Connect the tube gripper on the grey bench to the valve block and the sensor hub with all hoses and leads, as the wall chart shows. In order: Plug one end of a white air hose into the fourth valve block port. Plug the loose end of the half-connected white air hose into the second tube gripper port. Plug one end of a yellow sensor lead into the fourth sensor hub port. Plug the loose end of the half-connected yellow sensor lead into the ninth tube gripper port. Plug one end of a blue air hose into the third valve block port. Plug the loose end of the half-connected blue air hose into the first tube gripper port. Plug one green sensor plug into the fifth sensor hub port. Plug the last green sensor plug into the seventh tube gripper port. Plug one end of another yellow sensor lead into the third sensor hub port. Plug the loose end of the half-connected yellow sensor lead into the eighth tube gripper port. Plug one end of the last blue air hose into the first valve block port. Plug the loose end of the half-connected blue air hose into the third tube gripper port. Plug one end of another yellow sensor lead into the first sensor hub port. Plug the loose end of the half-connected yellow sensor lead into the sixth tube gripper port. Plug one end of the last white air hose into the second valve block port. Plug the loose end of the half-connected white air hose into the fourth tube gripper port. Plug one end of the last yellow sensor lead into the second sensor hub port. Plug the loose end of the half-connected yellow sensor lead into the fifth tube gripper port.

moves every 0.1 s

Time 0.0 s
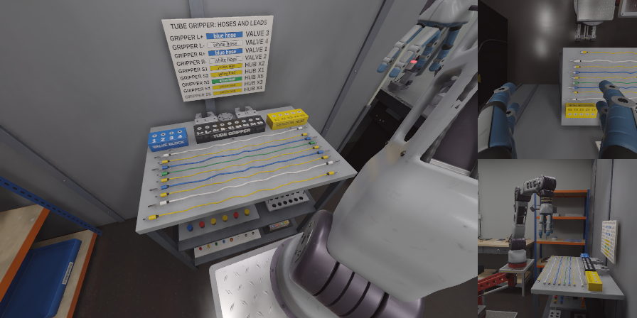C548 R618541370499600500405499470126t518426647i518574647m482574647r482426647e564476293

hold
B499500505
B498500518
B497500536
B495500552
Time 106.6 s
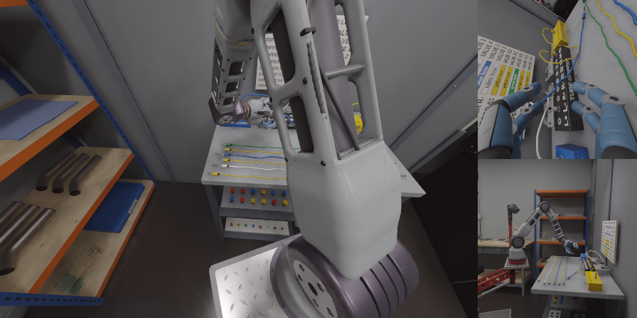C548 R538594395580539546487585449046t518469646i518531646m482531647r482469646e510491318

R535496496514531523500
R536496496515532522500
R537498496515532521500
R537498496515532521500
R538498496516533519500
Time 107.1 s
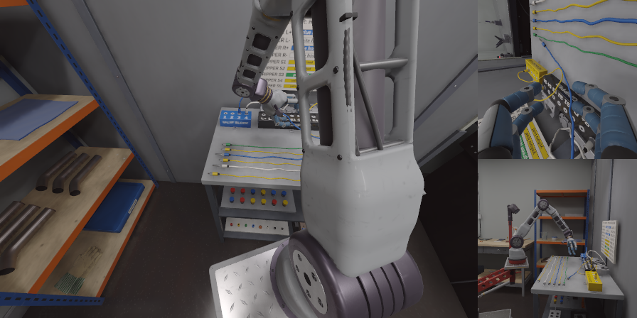C548 R556593391577563514437578495046t518469646i518531646m482531647r482469646e523487318

R538500497516533518500
R539500496515534517500
R540500496515534517500
R540502496516534516500
R541502496516534515500
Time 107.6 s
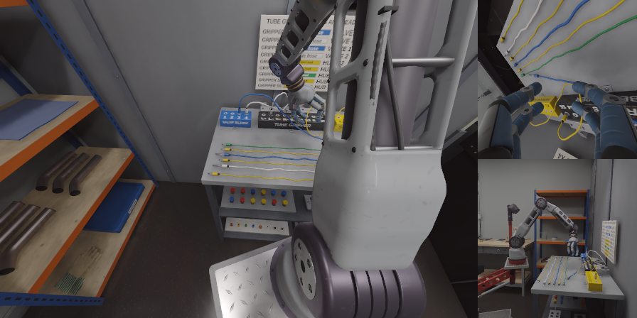C548 R575594389557582493434550556046t518469646i518531646m482531647r482469646e539485318

R542503496515535515500
R543504496514535514500
R542506496514536513500
R542508496514536513500
R543509496514536513500
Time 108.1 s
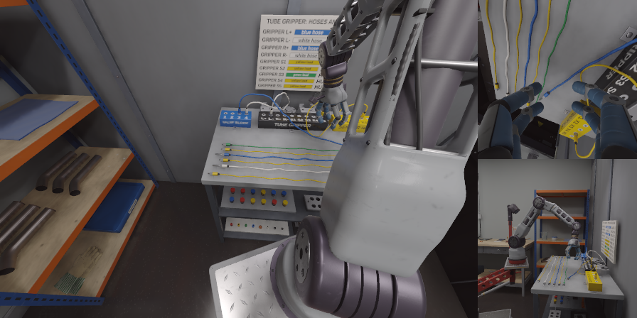C548 R596597387528595489476518595046t518469646i518531646m482531647r482469646e555486317

R543511496514536512500
R542514496513537512500
R541517497512537512500
R535518499510533511500
R527520499507527510500
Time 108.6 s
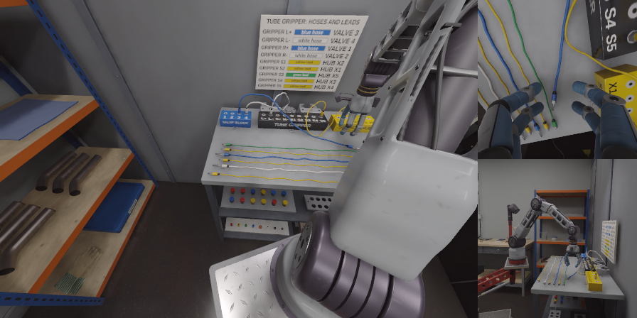C548 R615605386503600499537500593046t518469646i518531646m482531647r482469646e572491317

R518521501504518507500
R512520502502510504500
R505512502501504502500
hold
hold
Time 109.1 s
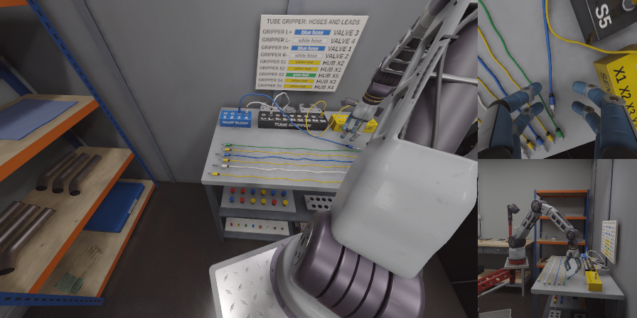C548 R619612386497600502549500587046t518469646i518531646m482531647r482469646e579496319

R501508494500498500500t500501500i500499500m500498500r500501500
R502516489500497500500t500505500i500495500m500495500r500505500
R502522488500496500500t500508500i500492500m500492500r500508500
R501523492500496500500t500510500i500490500m500490500r500510500
R501520495t500503499i500495499m500495499r500504499
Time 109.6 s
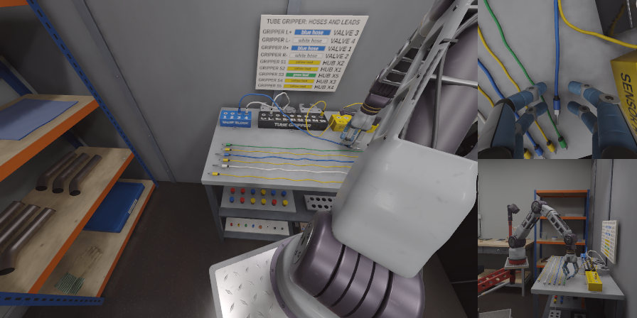C548 R620621382497600502544500590029t518478646i518523646m482523647r482477646e581497320

R501516498t500513496i500481494m500481494r500519494
R500511499t500501500i500499500m500499500r500501500
R500508500t500501502i500499502m500500502r500501502
R500504500t500505499i500492498m500492498r500507498
Rt500514495i500478491m500480492r500519493
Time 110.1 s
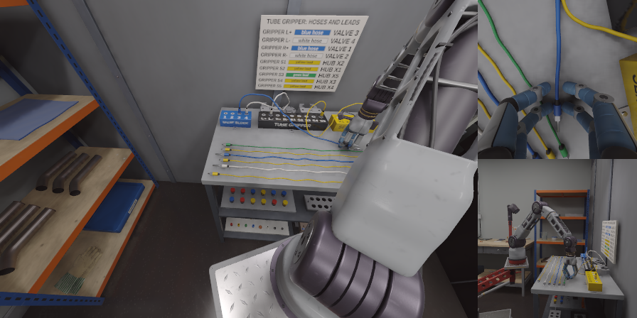C548 R620624382497600502544500590011t518485645i518512644m482513644r482487644e582499322

Rt500512495i500481492m500483493r500517493
Rt500493503i500511504m500507503r500494503
Rt500490504i500515506m500509504r500492504
Rt500489504i500516505m500510504r500491504
Ri500506502m500510504r500491504
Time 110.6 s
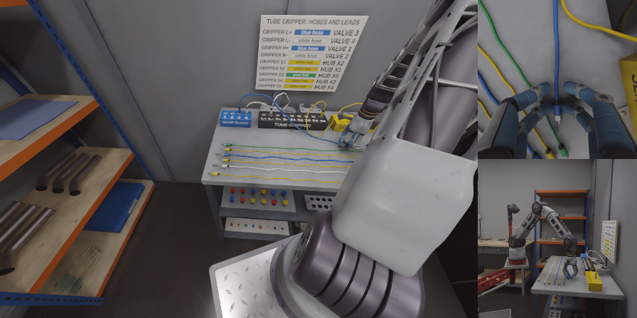C548 R620624382497600502544500590020t518482646i518518646m482515646r482485645e582499322

R500507500i500504501m500509503r500491504
R499509499m500509503
Rm500509502r500491503
Rm500510502r500490503
Rm500510503
Ri500501501r500489504
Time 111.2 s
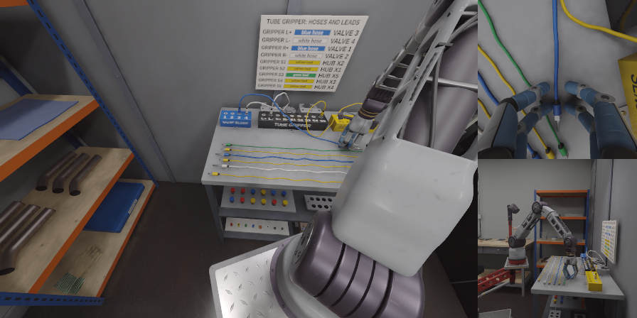C548 R621624382498600502544499590022t518481647i518519647m482519646r482484646e582499322

Rt500501501i500498500m500502502r500497502
Rt500504500i500495500m500497501r500502501
Rt500505500i500494500m500496501r500503501
Rt500506500i500494500r500503501
R499510499t500505500i500494500m500495500r500504501
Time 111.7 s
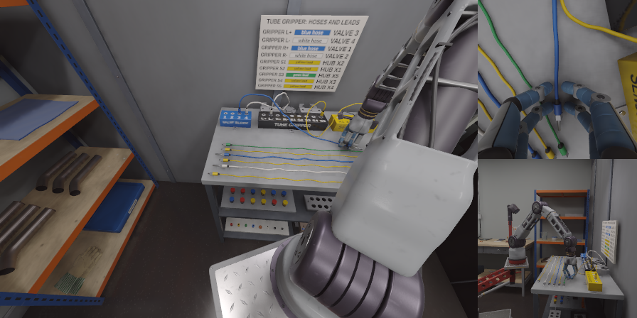C548 R621624382498600502544499590011t518486647i518513647m482518647r482486646e582499322

Rt500505500i500494500m500495500
Rt500505500i500494500m500495500r500504501
Rt500505500i500494500m500495500r500504501
Rt500505500i500494500m500500501r500499501
Rt500506499i500493499m500501500r500499500
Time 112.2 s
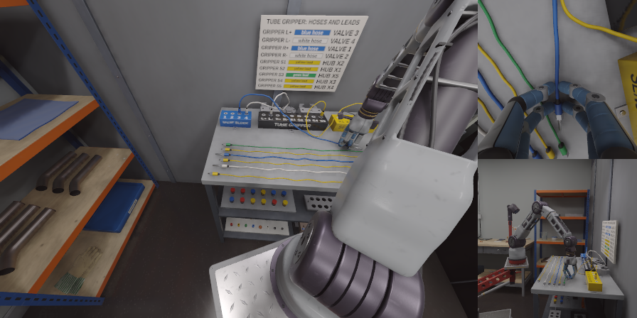C548 R621624382498600502544499590002t518490648i518509648m482515647r482487647e582499322

Rt500507499i500492499
Rt500510496i500486494m500489496r500511496
Rt500521488i500471482m500472486r500527486
Rt500531480i500458469m500460474r500539474
Rt500532479i500456467m500459472r500540472
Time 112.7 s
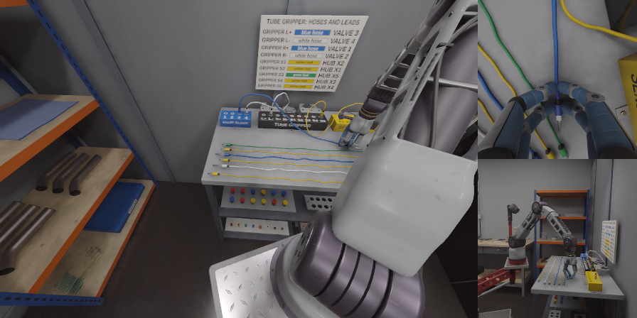C548 R621624382497600502544500590000t518492647i518508647m482513645r482490645e583499322

Rr500539473
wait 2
R499502500
R498493500
R494481501502500498500
R489471503506501496500
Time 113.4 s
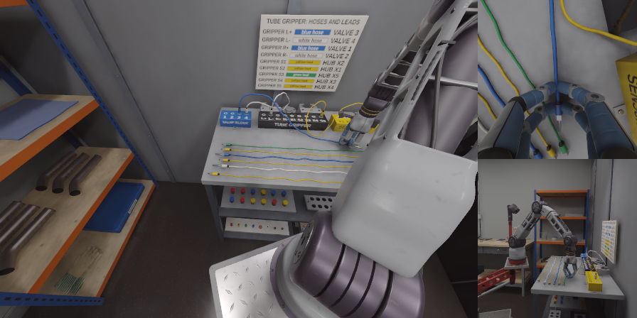C548 R620621382498600503544499590000t518492647i518507647m482513645r482491645e581497320

R476467506512507494500
R465467510517513492500
R457469512521516493500
R454474514524516495500
R452478514525515498500
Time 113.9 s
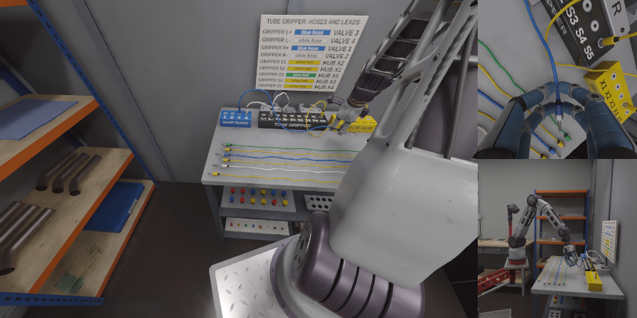C548 R603605388513594531560467573000t518492647i518507647m482513645r482491645e563482306

R451481515525514500500
R451484516525513503500
R450485518526512505500
R450486519526510507500
R449488520526509510500
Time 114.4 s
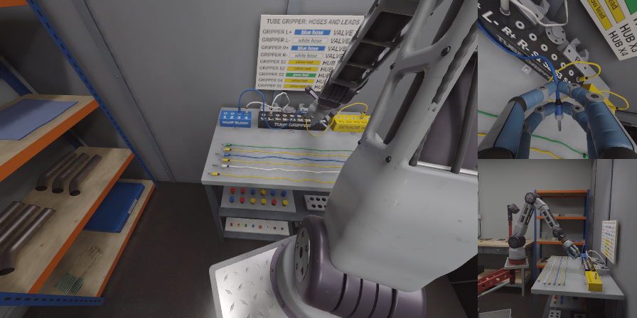C548 R578596397520573565575446537000t518492647i518507647m482513645r482491645e551476299

R450490520526507512500
R452492520525506514500m500460473
R453493520525504516500
R455495521524503517500
R457497522524502517500
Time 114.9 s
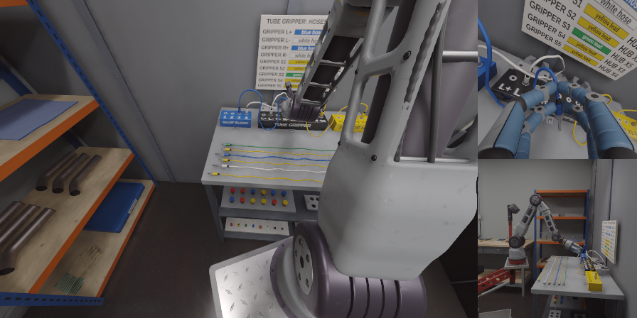C548 R554591408515543589590458506000t518492646i518507647m482513645r482491645e542480308

R459499523523502518500
R462501524523501519500
R466503524522499519500
R473506523520499517500
R480507521517499514500
